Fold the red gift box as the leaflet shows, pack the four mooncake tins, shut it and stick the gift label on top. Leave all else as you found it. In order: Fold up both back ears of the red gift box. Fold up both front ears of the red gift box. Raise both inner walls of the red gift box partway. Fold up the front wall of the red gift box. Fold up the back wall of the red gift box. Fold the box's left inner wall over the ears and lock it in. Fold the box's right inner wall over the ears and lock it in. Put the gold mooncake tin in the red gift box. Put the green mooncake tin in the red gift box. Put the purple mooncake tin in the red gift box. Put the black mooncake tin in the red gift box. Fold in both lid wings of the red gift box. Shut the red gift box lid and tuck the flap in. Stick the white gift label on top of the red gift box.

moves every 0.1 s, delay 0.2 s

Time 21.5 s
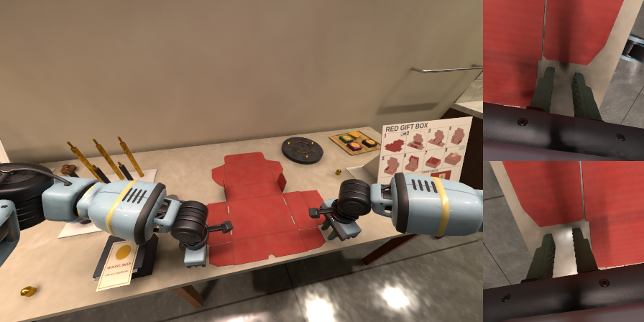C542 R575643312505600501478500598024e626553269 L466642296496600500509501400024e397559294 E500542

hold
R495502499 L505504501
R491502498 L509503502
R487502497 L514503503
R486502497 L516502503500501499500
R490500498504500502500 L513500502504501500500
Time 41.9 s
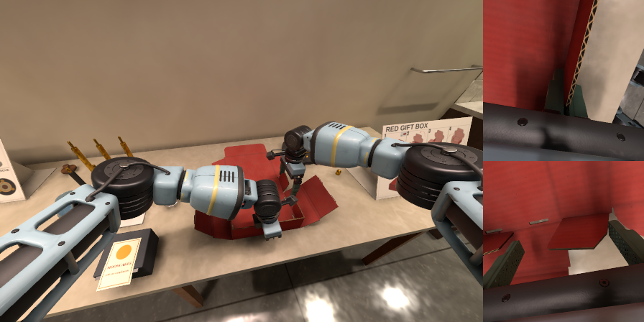C542 R548629357501600494485506599110e586553298 L522641314516599504516501401003e442563302 E500542

R506493476
R506496475
R506499474
R506502475
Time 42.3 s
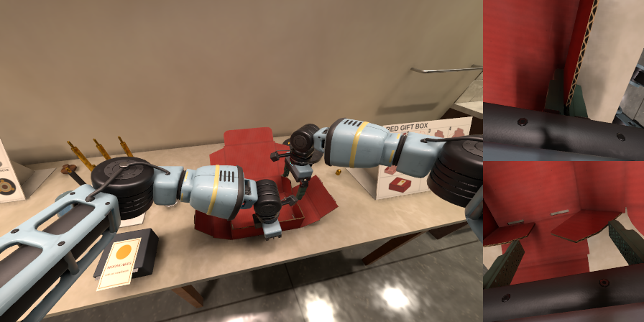C542 R549624350501600495485505599110e595547295 L522641314516599503516501401003e442563302 E500542

R506504476
R505505483
R503504492
hold
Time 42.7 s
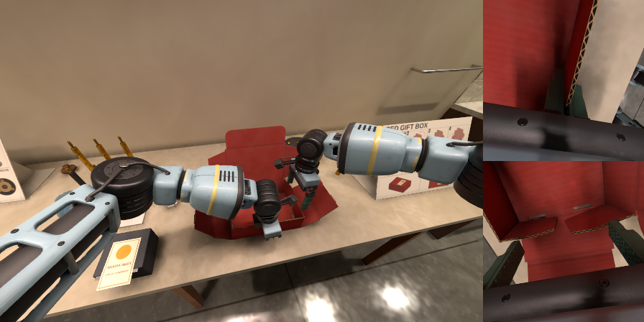C542 R551623339500600495484505599110e603546291 L522641314516599504516501401003e441563302 E500542

hold
R501508499499500499460
R501513499500500500460
R502516498500500500463e500504500
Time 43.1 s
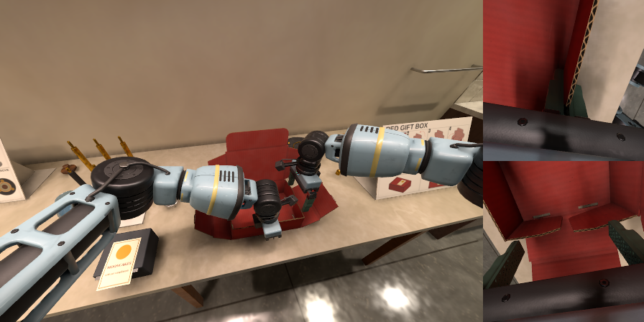C542 R551623338501600494484506599110e604546290 L522641314516599504516501401003e441563302 E500542

R502517498e498504501
R502517494
R502515492496499499500
hold
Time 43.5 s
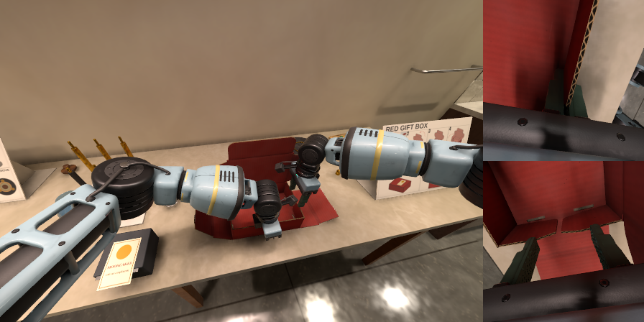C542 R551626339500600499485501599067e604546290 L522641314516599504516501401003e442564302 E500542

hold
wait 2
L500512499499501500540
L500508499499501500540
L500503500500501500540
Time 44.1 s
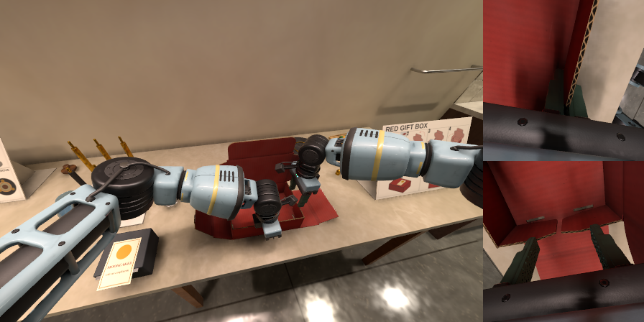C542 R551626339500600500485500599067e605546290 L522641314516599503516501401003e442564302 E500542

L499499506501500500534
hold
L500499501500500499500
hold
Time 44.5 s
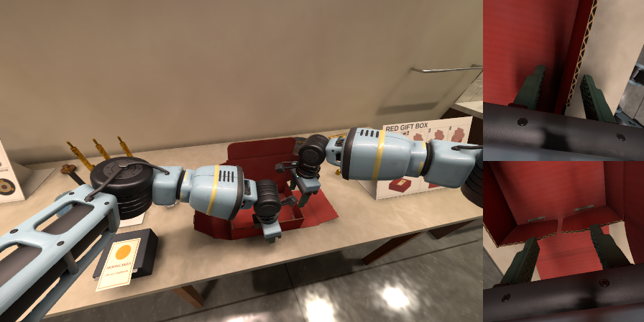C542 R551625338499600499485501599066e604546290 L522640313515599503515501401047e441563301 E500542

hold
L501478500e498485503
L500457500e495472505
L496447502500497501500e491468505
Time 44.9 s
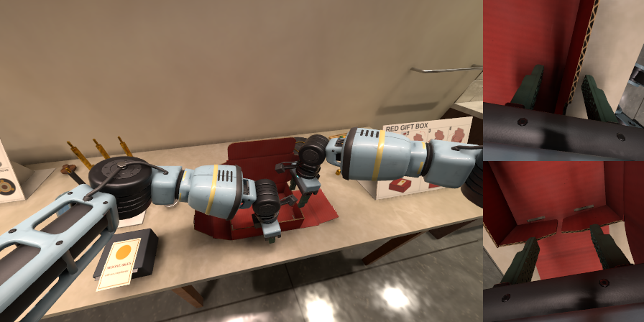C542 R551626338499600499485501599066e605546289 L522640313516599503515501401051e440563302 E500542

L490453502499492501500e487472503
L475465504498483501500e476478501
L462478505497474502500e466484499
L454486505496469502500e462488497
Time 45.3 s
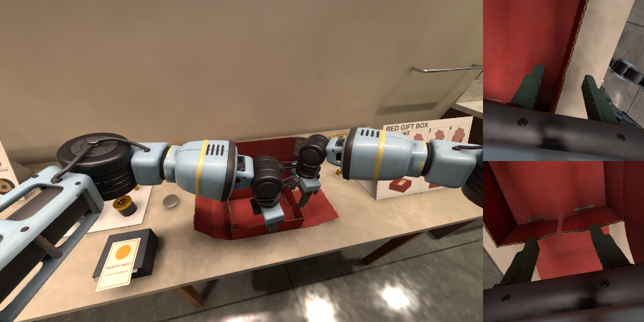C542 R551625338499600499485501599066e605546289 L519618314516599505524501403051e436551303 E500542

L454487505496468502500e462489495
L454487506496468503500e463489493
L454488506496468503500e464490491
L453489506496468502500e463491489
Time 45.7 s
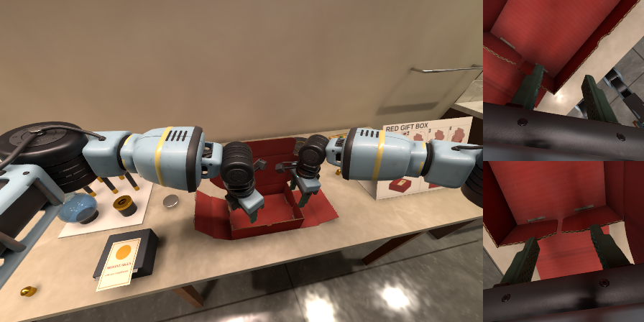C542 R551626338499600499485501599066e605546289 L499611316511599506564498423051e421545302 E500542

L452489505496468502500e463492487
L450494505496469503500e462495484
L448496506497471503500e461496481
L447502505497474502500e462499479
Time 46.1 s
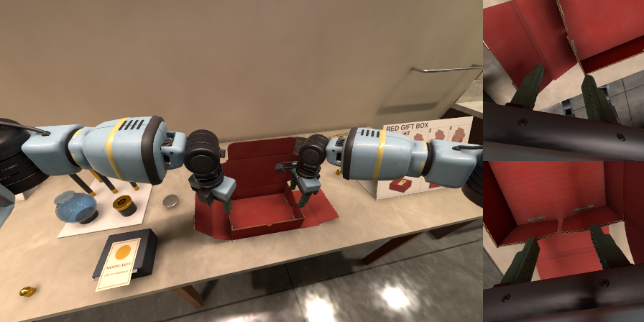C542 R551625338499600499485501599066e605546289 L479606318505600504592497461051e404540298 E500542

L447506505497477502500e464502478
L448506506498478502500e467502477
L451505506498479502500
L469503504498487501500
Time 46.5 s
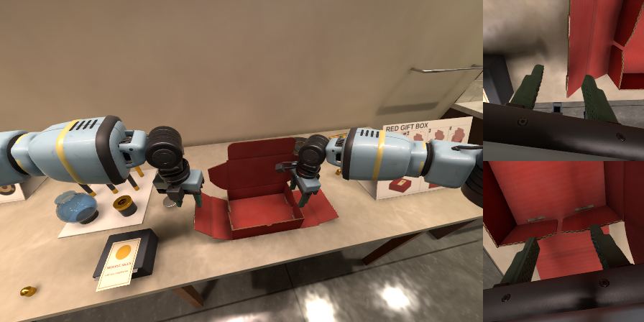C542 R551626338499600499485501599066e605546289 L456607320502600502600498498051e388540289 E500542

L489502501499495501500
hold
hold
hold
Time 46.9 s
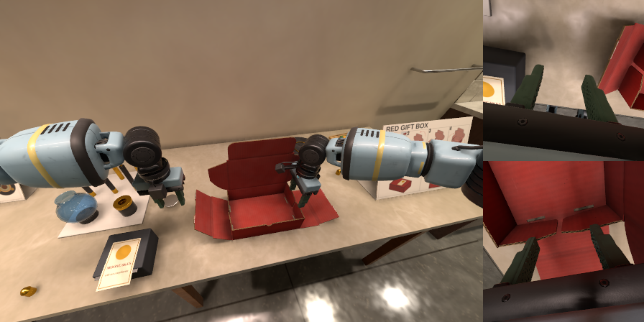C542 R551625338499600499485501599066e605546289 L445608321500600500599500515051e379541282 E500542

hold
L501501502
hold
hold
L501500501
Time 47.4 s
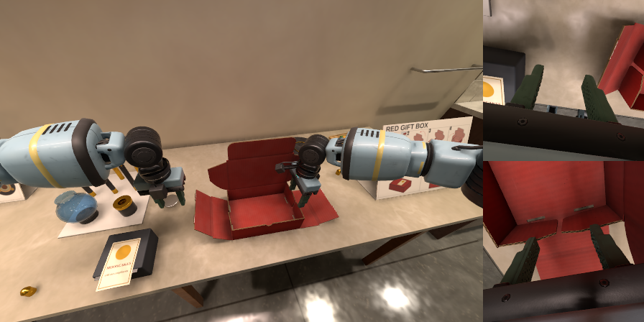C542 R551625338499600499485501599066e605546289 L445608321500600500599500515051e380541283 E500542

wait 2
L501524501
L504543501
L514532502
L526506505e519501515
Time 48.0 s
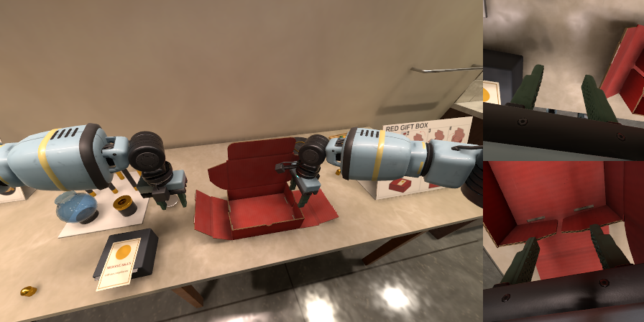C542 R551626338499600499485501599066e604546290 L445614322500600500599500515051e380543283 E500542

L533491506e523493517
L533486506e525492517
L534485506
L535485506
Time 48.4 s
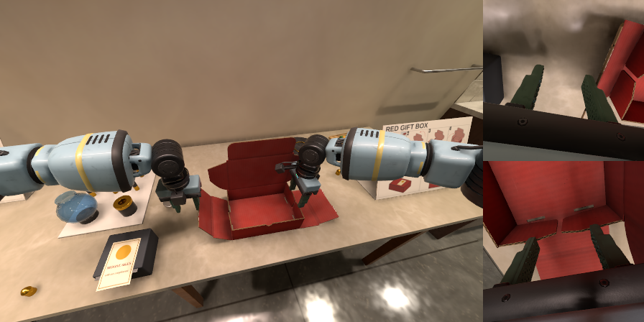C542 R551626338499600499485501599066e604546290 L456616323500600501599500515051e388545289 E500542

L536488506
L537493506
L537499507501500500500e532498513
L536505507503500500500
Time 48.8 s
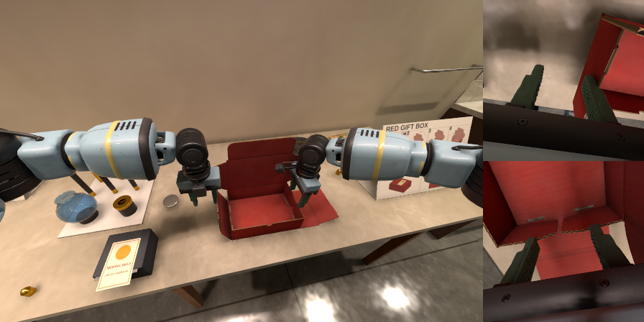C542 R551625338499600499485501599066e605546289 L471610325500600500599500515051e399543296 E500542

L533513507508501501500
L529520507512501502500
L519525506515500502500
L510529505518500502500
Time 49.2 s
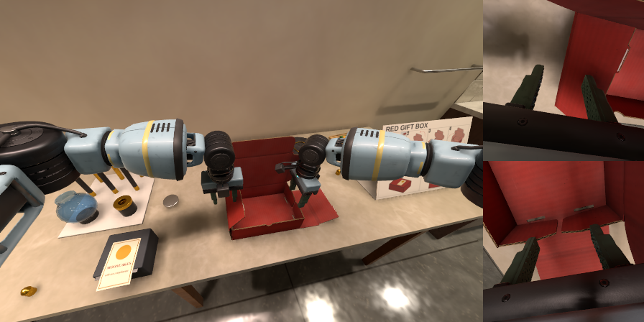C542 R551626338499600499485501599066e605546290 L486614328499600509599500515050e413544301 E500542

L502532504519500503500e511510502
L498533504518500503500e511512502
L494533503518500503500
L491530501517500503500
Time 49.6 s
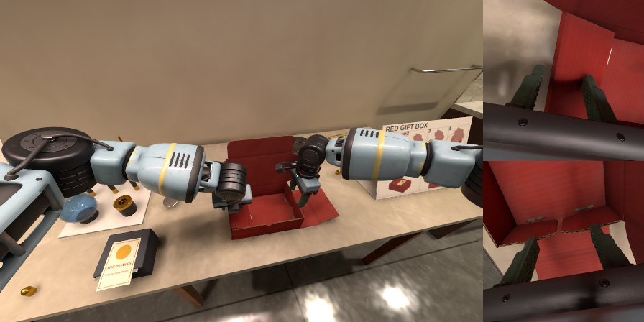C542 R551626338499600499485500599067e605546290 L490625330495594535599500515051e420547302 E500542

L493518501511500502500
L496507501
hold
hold
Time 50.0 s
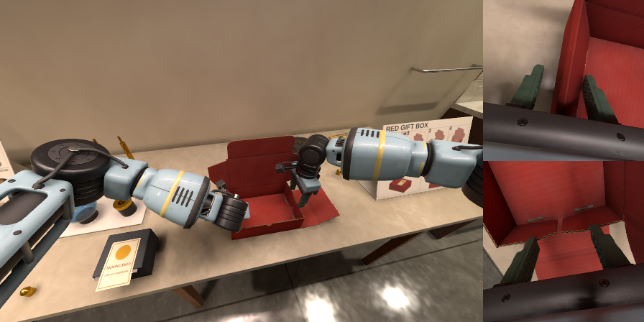C542 R551625338499600500485500599067e605546289 L488634330493585553599499515051e423554302 E500542

L496501500500500501460
L495501500500500501460
L496501500500500500460
L497501501500500500464
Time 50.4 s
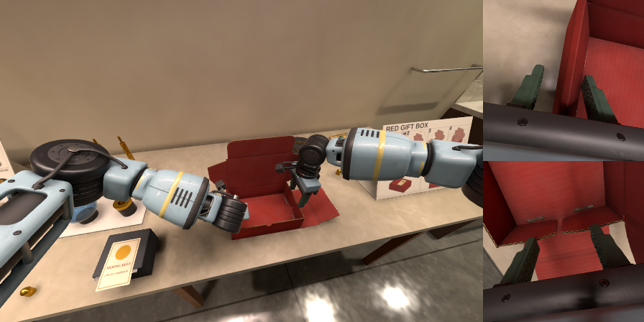C542 R551625338499600500485500599067e605546289 L486634330492585553599500514043e422554302 E500542

hold
L497501501
hold
L499501500
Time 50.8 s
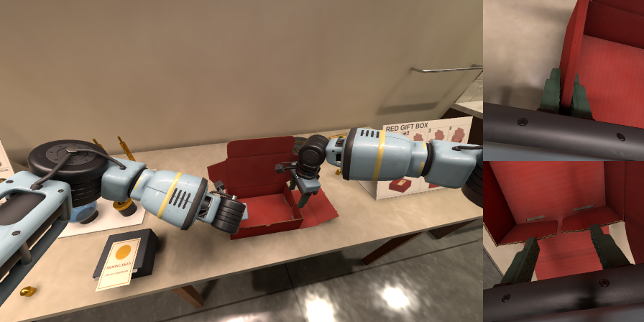C542 R550625338499600499484501599066e605546289 L486635330493584553599499514010e421554302 E500542

L499507500499500500500
L499512500
L499512500
hold
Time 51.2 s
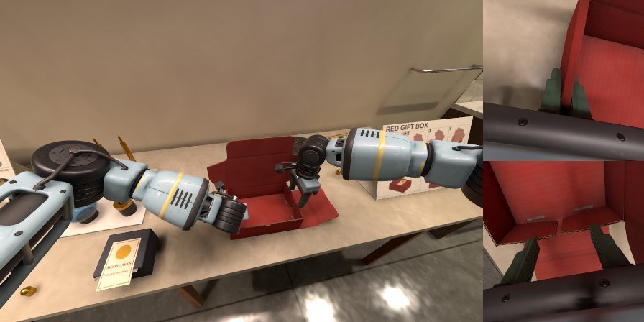C542 R550625338499600499484500599066e605546290 L486635330492584553599500515009e422554302 E500542

hold
hold
R507493492497503498483
R511473490499508498500
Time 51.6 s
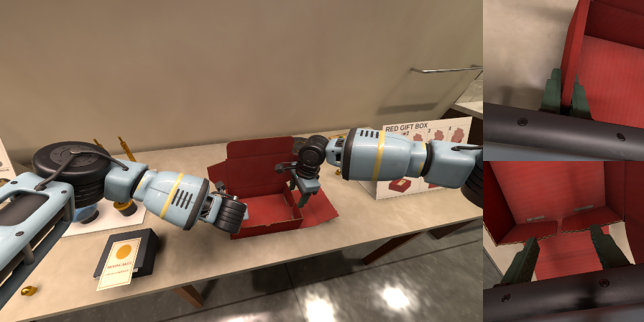C542 R550626338499600500484500599066e605546290 L486635331491584553599500515009e422555303 E500542

R516462494501519499500e517478487
R521467496500529499500e518480485
R525477498499533500500e518488485
R527484500499534500500e517492485
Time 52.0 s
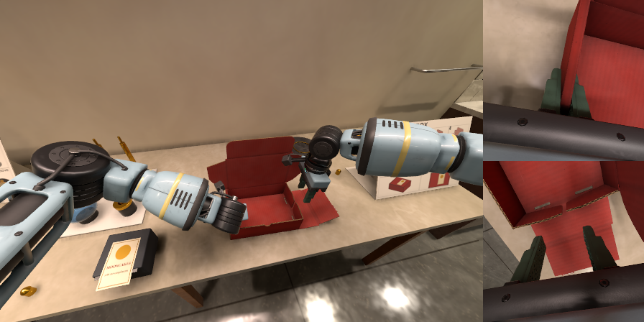C542 R555614335500600501504499600049e610541286 L486635331492584553599500515008e422555302 E500542

R530491504499534500500e515494486
R534498508499534500500
R537508512499534500500
R540514515500534500500
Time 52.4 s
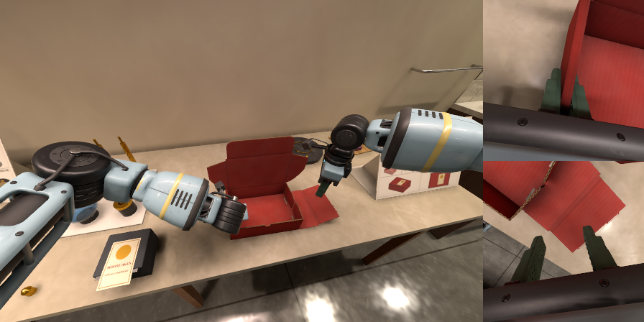C542 R567608335500600500552500586049e617537280 L486635331492584553599500515008e422555302 E500542

R541518517500534500500
R542518517500534500500
R542519517499534500500e503507497
R539517516500532500500e501505500
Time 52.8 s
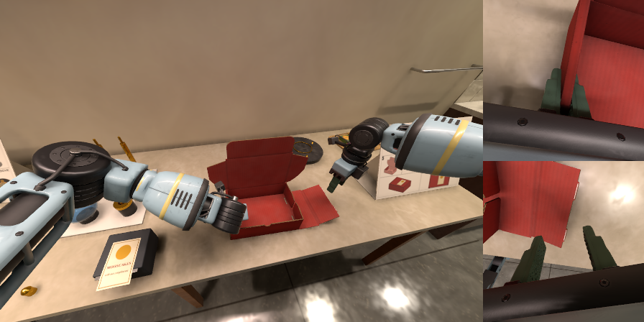C542 R585614340499600500587501549049e621540275 L486635331492584553599500515008e422555302 E500542

R524511510500520499500 Le501503500
hold
R500500502
hold
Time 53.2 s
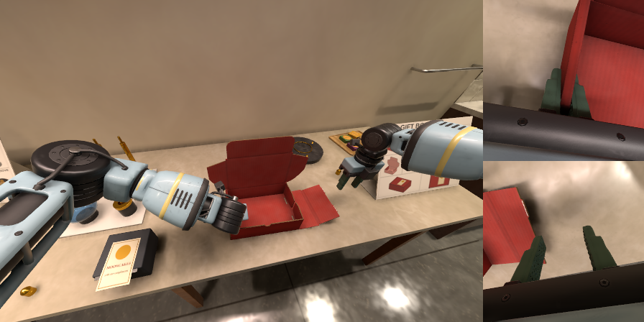C542 R598619344499600500599501515049e622543275 L486635330492584553599500515008e422554302 E500542

hold
hold
R499501501
R498501500
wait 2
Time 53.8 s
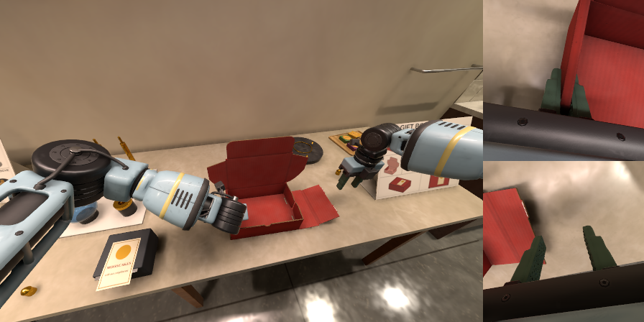C542 R598619344500600500599500515049e622543275 L486635331492584553599500515008e422554302 E500542

R499525501
R496545501
R487531498
R477498497
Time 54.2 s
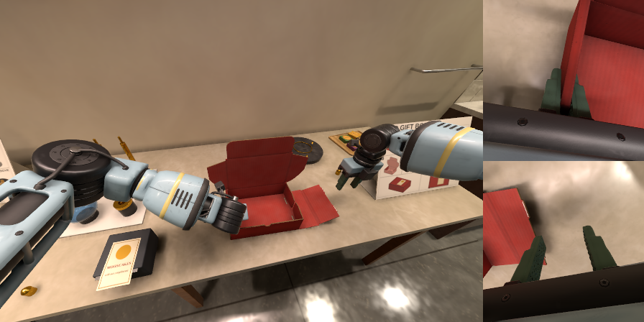C542 R598622344500600500599500515049e622544275 L486635331492584553599500515008e422554303 E500542

R471479496
R471476495e496486504
R471476496e495484504
R471477496
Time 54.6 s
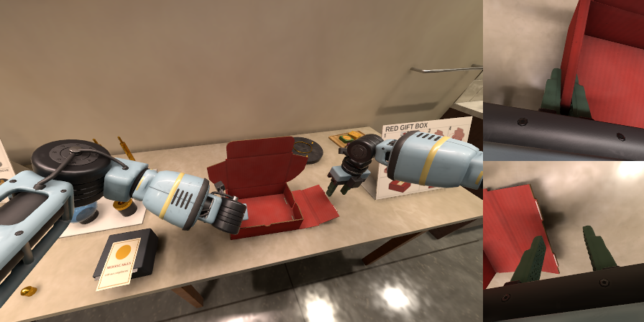C542 R589626343500600500599500515049e620546277 L486635331492584553599500515008e422554303 E500542

R468479496
R466483495
R465488494
R463491495
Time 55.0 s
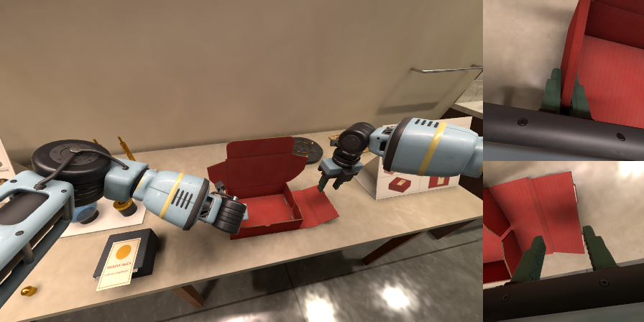C542 R578617341500600500599500515049e617540280 L486636331492584553599500515008e422554303 E500542

R462497495500500500500e483494513
R462503495502500501500e484496512
R465511496506500501500e488501509
R469518498511500502500e494506505
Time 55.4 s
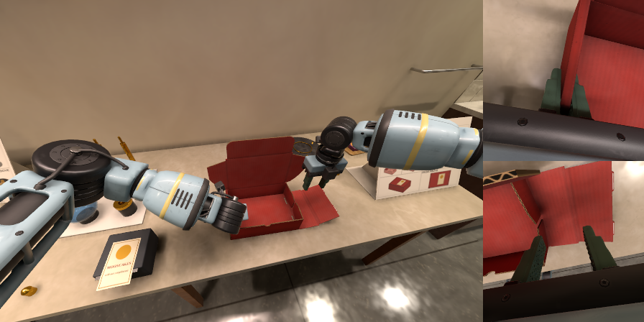C542 R560612338500600501599500515049e611538284 L486635331492584553599500515008e422554303 E500542

R478525500515500503500e500509501
R488529502518500504500
R495531504519500504500
R499532504520500504500
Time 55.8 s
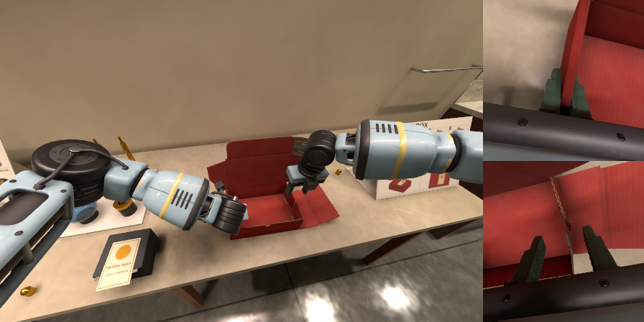C542 R547618337498599516599500515049e608540287 L486635330492584553599500515008e422554302 E500542

R503531505520500504500
R506528505518500504500
R506517504512500502500
hold
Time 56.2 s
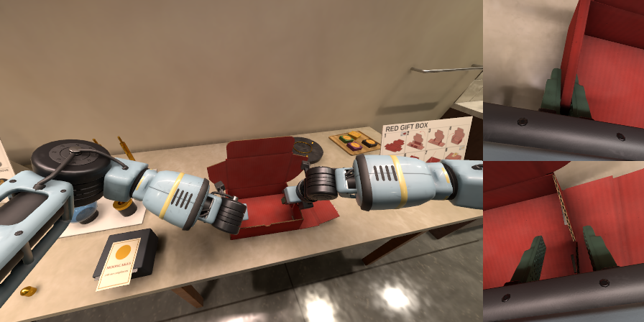C542 R547631338493590543599500515049e612549284 L486635330492584553599500515008e422554302 E500542

R500500503501500500500
hold
R500501501500500500460
R502501501500500500460
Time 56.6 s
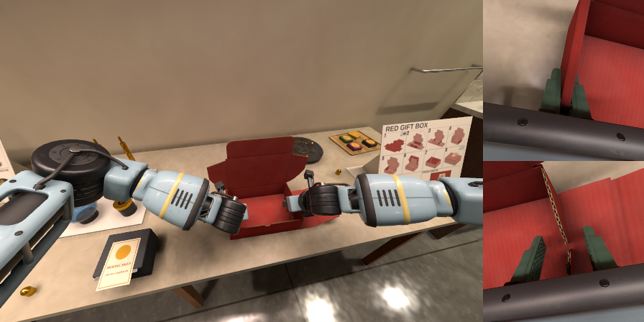C542 R548636339492585553599500515049e615554282 L486635330492584553599500515008e422554302 E500542

R504501502499500500460
R504501502
R502501502500500500500
hold
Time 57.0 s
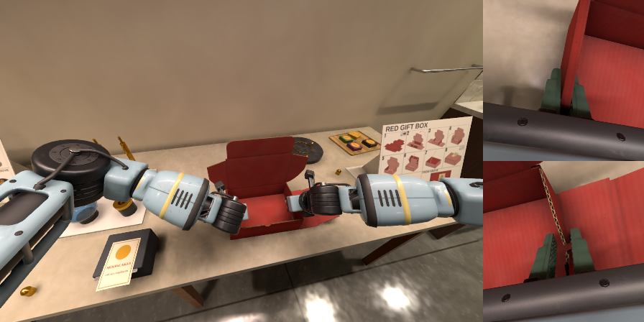C542 R549636339492585552599500515012e615554281 L486635330492584553599500515008e422554302 E500542

hold
hold
hold
hold
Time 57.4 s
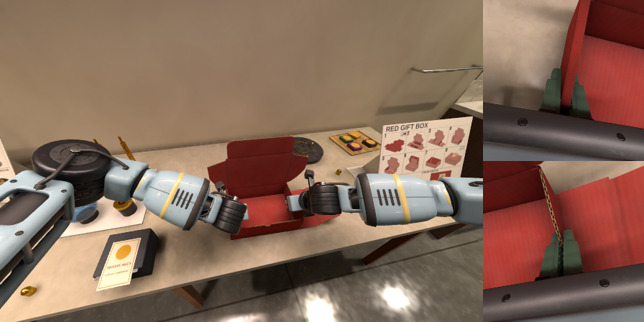C542 R549636339493585552599499515003e615554282 L486635330492584553599500515009e423554302 E500542

R502504501500500501510e501499499 L499511500499500499507
R502508501500500501505e501501499
R500509501500499502500e500504499
R500510501 L499511500
R501511501 L499514500
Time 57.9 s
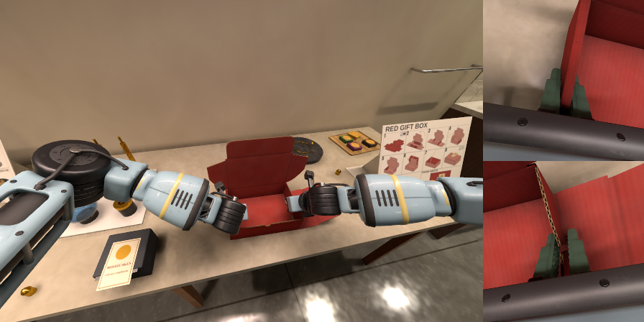C542 R549637339493585553599499514007e614554282 L486636331492584553599500515009e422554302 E500542

R500514501 L499519500
R500516501 L499522500
R501516501 L499525500
R501516500
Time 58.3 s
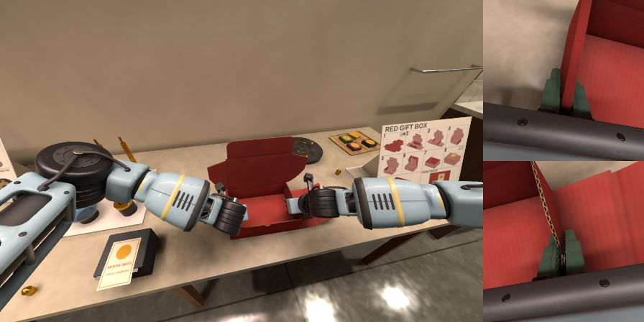C542 R549641340492585553599500515007e614556282 L486637331491584554599500515010e423555303 E500542

L499522501
hold
hold
hold
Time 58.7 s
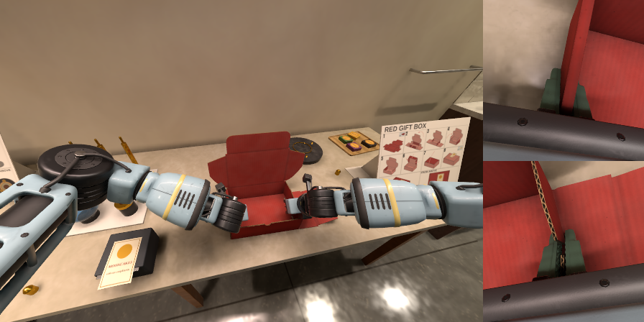C542 R549641341492585552599500515007e614557283 L486639331492586551599500515010e423556303 E500542

R501515500500500500506 L499520502503501500510
L499520502503501500504
hold
hold
